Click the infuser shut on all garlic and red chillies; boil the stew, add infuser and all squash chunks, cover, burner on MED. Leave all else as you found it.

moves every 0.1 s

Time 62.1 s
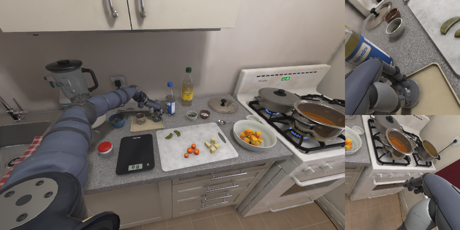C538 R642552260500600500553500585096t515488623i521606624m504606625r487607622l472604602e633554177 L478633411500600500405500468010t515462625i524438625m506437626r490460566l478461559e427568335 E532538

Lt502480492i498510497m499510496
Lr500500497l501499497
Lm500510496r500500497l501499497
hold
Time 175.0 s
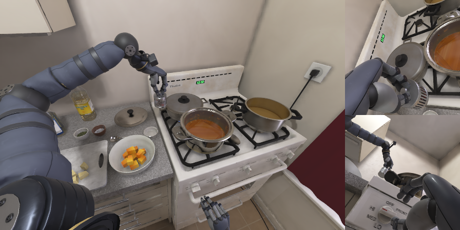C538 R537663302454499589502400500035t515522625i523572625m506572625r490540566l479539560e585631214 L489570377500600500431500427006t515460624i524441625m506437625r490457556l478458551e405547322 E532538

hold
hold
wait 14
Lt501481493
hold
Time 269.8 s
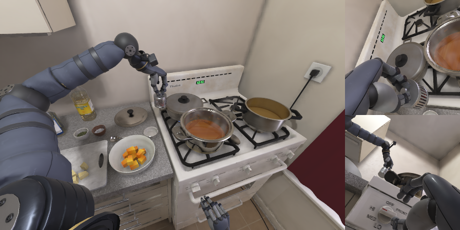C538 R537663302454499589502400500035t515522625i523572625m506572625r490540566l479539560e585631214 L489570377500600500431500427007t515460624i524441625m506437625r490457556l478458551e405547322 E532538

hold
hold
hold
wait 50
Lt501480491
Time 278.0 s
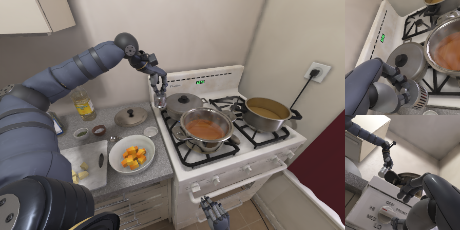C538 R537663302454499589502400500035t515522625i523572625m506572625r490540566l479539560e585631214 L489570377500600500431500427006t514460624i524441625m506437625r490457556l478458551e405547322 E532538

hold
hold
hold
hold
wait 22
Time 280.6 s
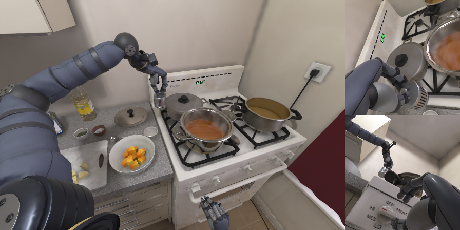C538 R537663302454499589502400500035t515522625i523572625m506572625r490540566l479539560e585631214 L489570377500600500431500427006t515460624i524441625m506437625r490457556l478458551e405547322 E532538

hold
hold
hold
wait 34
Lt504481492i497510495
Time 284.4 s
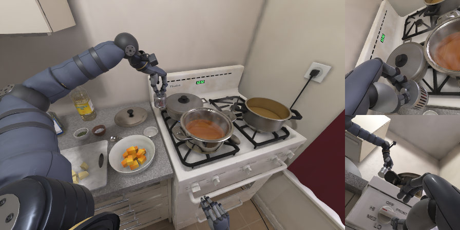C538 R537663302454499589502400500035t515522625i523572625m506572625r490540566l479539560e585631214 L489570377500600500431500427006t515460624i524441625m506437625r490457556l478458551e405547322 E532538

hold
hold
hold
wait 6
Lt503481492i499510497
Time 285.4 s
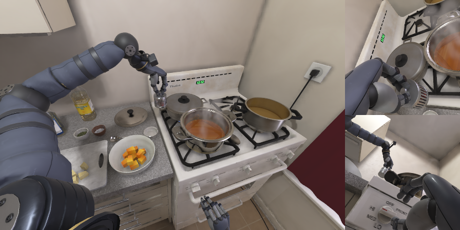C538 R537663302454499589502400500035t515522625i523572625m506572625r490540566l479539560e585631214 L489570377500600500431500427007t515460624i523440624m506437625r490457556l478458551e405547322 E532538

hold
hold
hold
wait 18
Lt502481492
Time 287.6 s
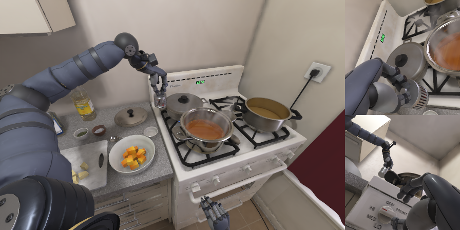C538 R537663302454499589502400500035t515522625i523572625m506572625r490540566l479539560e585631214 L489570377500600500431500427006t515460624i524441625m506437625r490457556l478458551e405547322 E532538

hold
hold
hold
hold
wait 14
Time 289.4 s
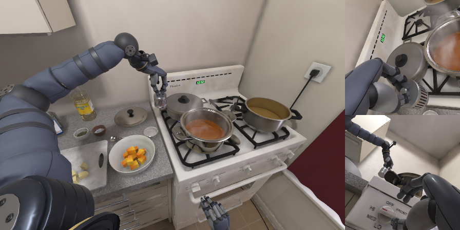C538 R537663302454499589502400500035t515522625i523572625m506572625r490540566l479539560e585631214 L489570377500600500431500427006t515460624i524441625m506437625r490457556l478458551e405547322 E532538

hold
hold
hold
hold
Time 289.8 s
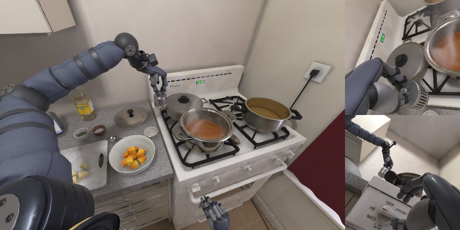C538 R537663302454499589502400500035t515522625i523572625m506572625r490540566l479539560e585631214 L489570377500600500431500427006t515460624i524441625m506437625r490457556l478458551e405547322 E532538

hold
hold
hold
hold
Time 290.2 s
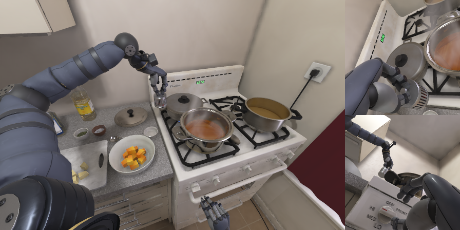C538 R537663302454499589502400500035t515522625i523572625m506572625r490540566l479539560e585631214 L489570377500600500431500427006t515460624i524441625m506437625r490457556l478458551e405547322 E532538

hold
hold
hold
hold
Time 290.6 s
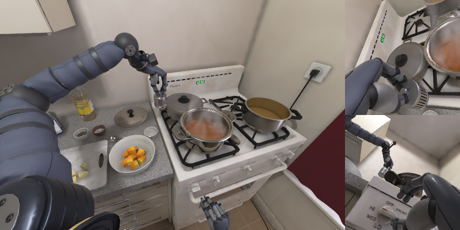C538 R537663302454499589502400500035t515522625i523572625m506572625r490540566l479539560e585631214 L489570377500600500431500427006t515460624i524441625m506437625r490457556l478458551e405547322 E532538

hold
hold
hold
hold
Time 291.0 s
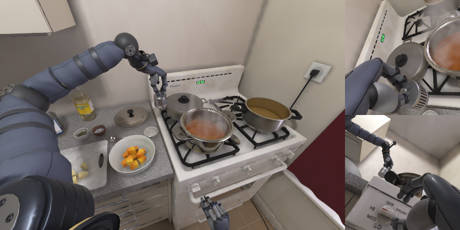C538 R537663302454499589502400500035t515522625i523572625m506572625r490540566l479539560e585631214 L489570377500600500431500427006t515460624i524441625m506437625r490457556l478458551e405547322 E532538

hold
hold
hold
hold
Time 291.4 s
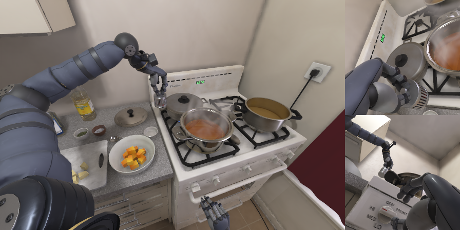C538 R537663302454499589502400500035t515522625i523572625m506572625r490540566l479539560e585631214 L489570377500600500431500427006t515460624i524441625m506437625r490457556l478458551e405547322 E532538

hold
hold
hold
hold
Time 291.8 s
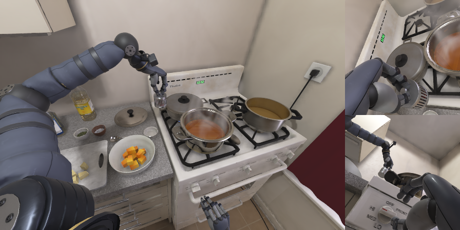C538 R537663302454499589502400500035t515522625i523572625m506572625r490540566l479539560e585631214 L489570377500600500431500427006t515460624i524441625m506437625r490457556l478458551e405547322 E532538

hold
hold
hold
hold
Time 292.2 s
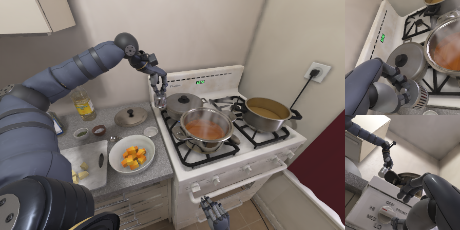C538 R537663302454499589502400500035t515522625i523572625m506572625r490540566l479539560e585631214 L489570377500600500431500427006t515460624i524441625m506437625r490457556l478458551e405547322 E532538

hold
hold
hold
hold
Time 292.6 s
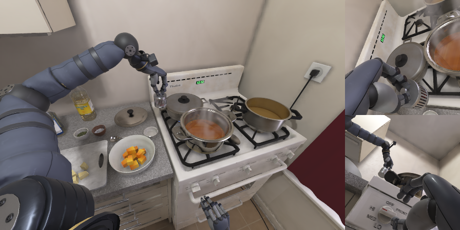C538 R537663302454499589502400500035t515522625i523572625m506572625r490540566l479539560e585631214 L489570377500600500431500427006t515460624i524441625m506437625r490457556l478458551e405547322 E532538

hold
hold
Lt501481493
hold
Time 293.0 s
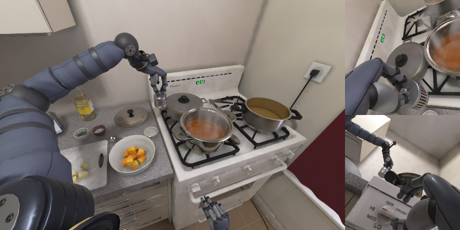C538 R537663302454499589502400500035t515522625i523572625m506572625r490540566l479539560e585631214 L489570377500600500431500427006t514460624i524441625m506437625r490457556l478458551e405547322 E532538

hold
hold
hold
hold
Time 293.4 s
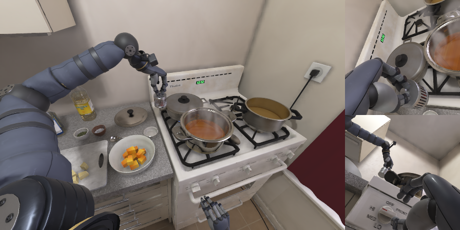C538 R537663302454499589502400500035t515522625i523572625m506572625r490540566l479539560e585631214 L489570377500600500431500427006t514460624i524441625m506437625r490457556l478458551e405547322 E532538

hold
hold
hold
hold
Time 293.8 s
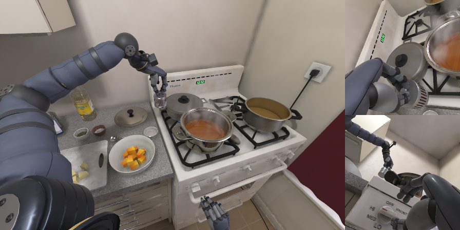C538 R537663302454499589502400500035t515522625i523572625m506572625r490540566l479539560e585631214 L489570377500600500431500427006t514460624i524441625m506437625r490457556l478458551e405547322 E532538

hold
hold
hold
hold
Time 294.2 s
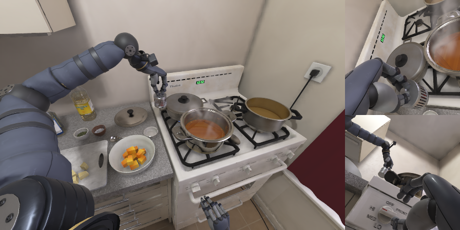C538 R537663302454499589502400500035t515522625i523572625m506572625r490540566l479539560e585631214 L489570377500600500431500427006t514460624i524441625m506437625r490457556l478458551e405547322 E532538

Lt503481492
hold
hold
hold
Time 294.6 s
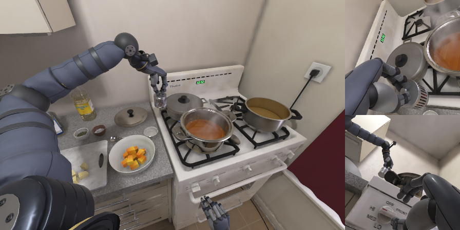C538 R537663302454499589502400500035t515522625i523572625m506572625r490540566l479539560e585631214 L489570377500600500431500427006t514460624i524441625m506437625r490457556l478458551e405547322 E532538

hold
hold
hold
hold
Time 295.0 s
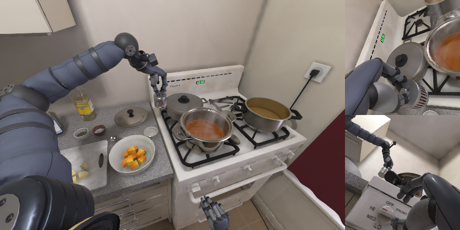C538 R537663302454499589502400500035t515522625i523572625m506572625r490540566l479539560e585631214 L489570377500600500431500427006t514460624i524441625m506437625r490457556l478458551e405547322 E532538

hold
hold
hold
hold
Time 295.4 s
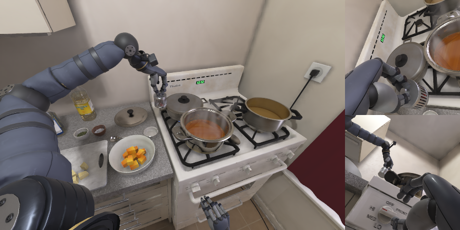C538 R537663302454499589502400500035t515522625i523572625m506572625r490540566l479539560e585631214 L489570377500600500431500427006t514460624i524441625m506437625r490457556l478458551e405547322 E532538

hold
hold
hold
hold
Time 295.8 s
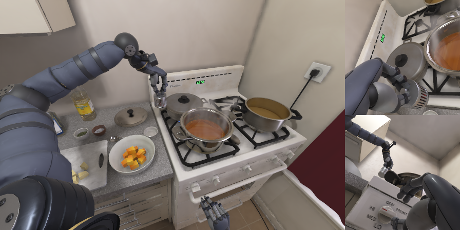C538 R537663302454499589502400500035t515522625i523572625m506572625r490540566l479539560e585631214 L489570377500600500431500427006t514460624i524441625m506437625r490457556l478458551e405547322 E532538

hold
hold
hold
hold
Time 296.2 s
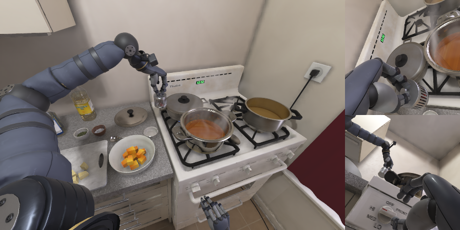C538 R537663302454499589502400500035t515522625i523572625m506572625r490540566l479539560e585631214 L489570377500600500431500427006t514460624i524441625m506437625r490457556l478458551e405547322 E532538

hold
hold
hold
hold
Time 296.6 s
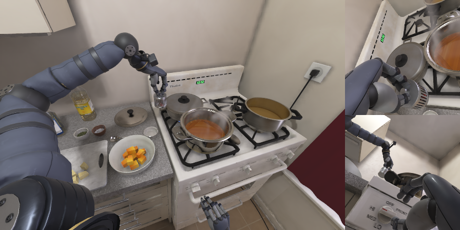C538 R537663302454499589502400500035t515522625i523572625m506572625r490540566l479539560e585631214 L489570377500600500431500427006t514460624i524441625m506437625r490457556l478458551e405547322 E532538

hold
Lt504480492
hold
hold
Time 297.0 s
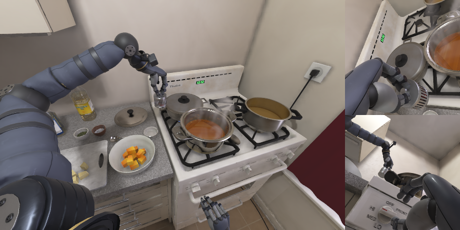C538 R537663302454499589502400500035t515522625i523572625m506572625r490540566l479539560e585631214 L489570377500600500431500427006t515460624i524441625m506437625r490457556l478458551e405547322 E532538

hold
hold
hold
hold
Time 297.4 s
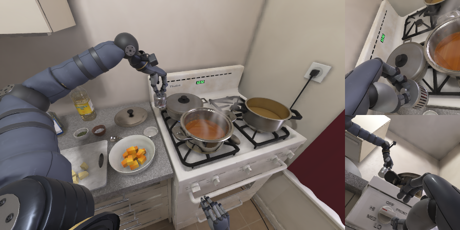C538 R537663302454499589502400500035t515522625i523572625m506572625r490540566l479539560e585631214 L489570377500600500431500427006t515460624i524441625m506437625r490457556l478458551e405547322 E532538

hold
hold
hold
hold
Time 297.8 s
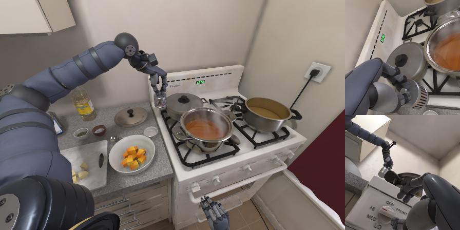C538 R537663302454499589502400500035t515522625i523572625m506572625r490540566l479539560e585631214 L489570377500600500431500427006t515460624i524441625m506437625r490457556l478458551e405547322 E532538

hold
hold
hold
hold
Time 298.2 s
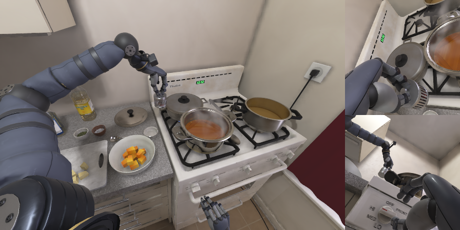C538 R537663302454499589502400500035t515522625i523572625m506572625r490540566l479539560e585631214 L489570377500600500431500427006t515460624i524441625m506437625r490457556l478458551e405547322 E532538

hold
hold
hold
hold
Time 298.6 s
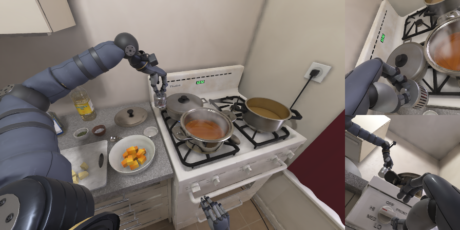C538 R537663302454499589502400500035t515522625i523572625m506572625r490540566l479539560e585631214 L489570377500600500431500427006t515460624i524441625m506437625r490457556l478458551e405547322 E532538

hold
hold
hold
hold
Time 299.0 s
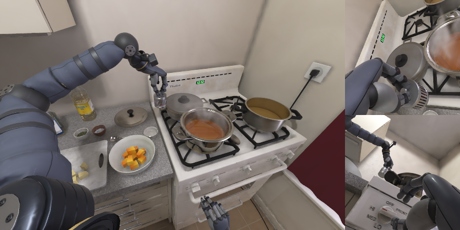C538 R537663302454499589502400500035t515522625i523572625m506572625r490540566l479539560e585631214 L489570377500600500431500427006t515460624i524441625m506437625r490457556l478458551e405547322 E532538

hold
hold
hold
hold
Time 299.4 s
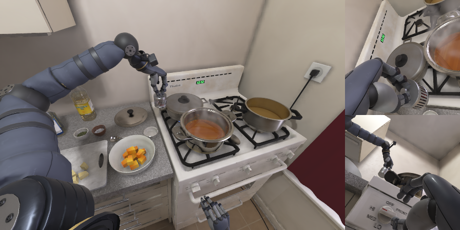C538 R537663302454499589502400500035t515522625i523572625m506572625r490540566l479539560e585631214 L489570377500600500431500427006t515460624i524441625m506437625r490457556l478458551e405547322 E532538

hold
hold
hold
hold
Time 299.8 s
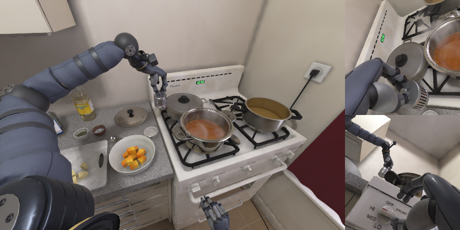C538 R537663302454499589502400500035t515522625i523572625m506572625r490540566l479539560e585631214 L489570377500600500431500427006t515460624i524441625m506437625r490457556l478458551e405547322 E532538

hold
hold
hold
hold
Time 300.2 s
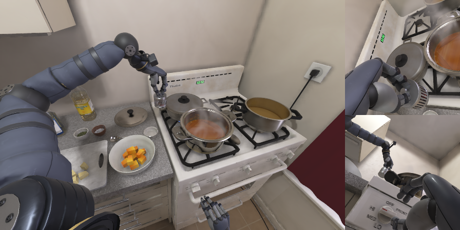C538 R537663302454499589502400500035t515522625i523572625m506572625r490540566l479539560e585631214 L489570377500600500431500427006t515460624i524441625m506437625r490457556l478458551e405547322 E532538

hold
hold
hold
hold
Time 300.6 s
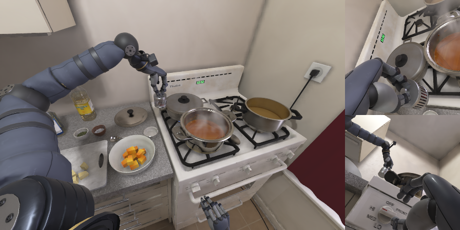C538 R537663302454499589502400500035t515522625i523572625m506572625r490540566l479539560e585631214 L489570377500600500431500427006t515460624i524441625m506437625r490457556l478458551e405547322 E532538

hold
hold
hold
hold
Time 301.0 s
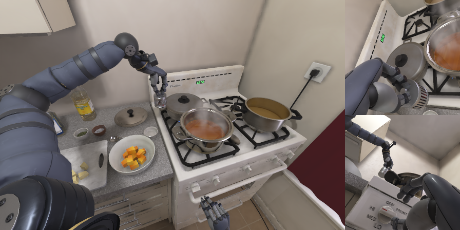C538 R537663302454499589502400500035t515522625i523572625m506572625r490540566l479539560e585631214 L489570377500600500431500427006t515460624i524441625m506437625r490457556l478458551e405547322 E532538

hold
hold
hold
hold
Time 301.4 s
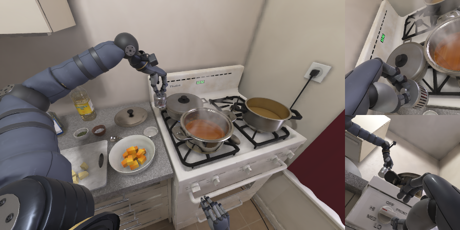C538 R537663302454499589502400500035t515522625i523572625m506572625r490540566l479539560e585631214 L489570377500600500431500427006t515460624i524441625m506437625r490457556l478458551e405547322 E532538

hold
hold
hold
hold
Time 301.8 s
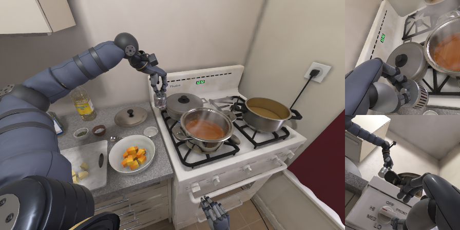C538 R537663302454499589502400500035t515522625i523572625m506572625r490540566l479539560e585631214 L489570377500600500431500427006t515460624i524441625m506437625r490457556l478458551e405547322 E532538

hold
hold
hold
hold
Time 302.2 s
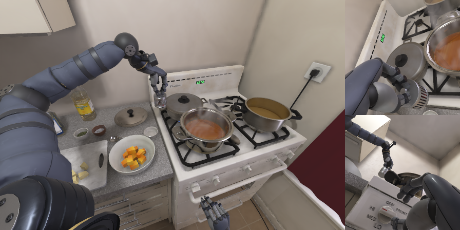C538 R537663302454499589502400500035t515522625i523572625m506572625r490540566l479539560e585631214 L489570377500600500431500427006t515460624i524441625m506437625r490457556l478458551e405547322 E532538

hold
hold
hold
hold
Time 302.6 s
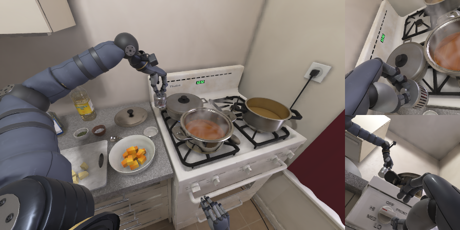C538 R537663302454499589502400500035t515522625i523572625m506572625r490540566l479539560e585631214 L489570377500600500431500427006t515460624i524441625m506437625r490457556l478458551e405547322 E532538

hold
hold
hold
hold
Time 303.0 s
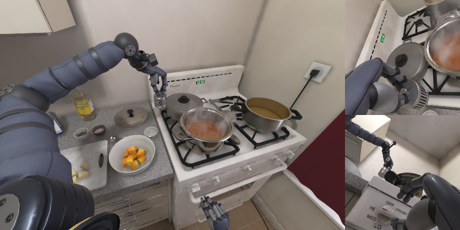C538 R537663302454499589502400500035t515522625i523572625m506572625r490540566l479539560e585631214 L489570377500600500431500427006t515460624i524441625m506437625r490457556l478458551e405547322 E532538

hold
hold
hold
hold
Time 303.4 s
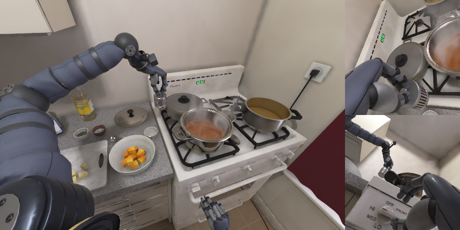C538 R537663302454499589502400500035t515522625i523572625m506572625r490540566l479539560e585631214 L489570377500600500431500427006t515460624i524441625m506437625r490457556l478458551e405547322 E532538

hold
hold
hold
hold
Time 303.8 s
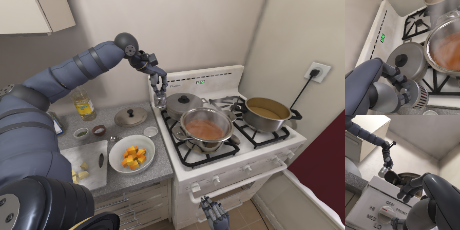C538 R537663302454499589502400500035t515522625i523572625m506572625r490540566l479539560e585631214 L489570377500600500431500427006t515460624i524441625m506437625r490457556l478458551e405547322 E532538

hold
hold
hold
hold
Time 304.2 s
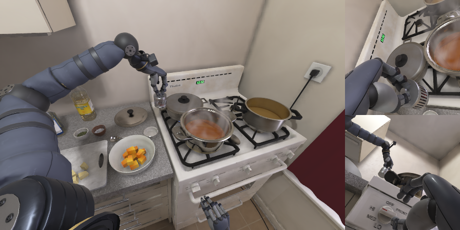C538 R537663302454499589502400500035t515522625i523572625m506572625r490540566l479539560e585631214 L489570377500600500431500427006t515460624i524441625m506437625r490457556l478458551e405547322 E532538

hold
hold
hold
hold
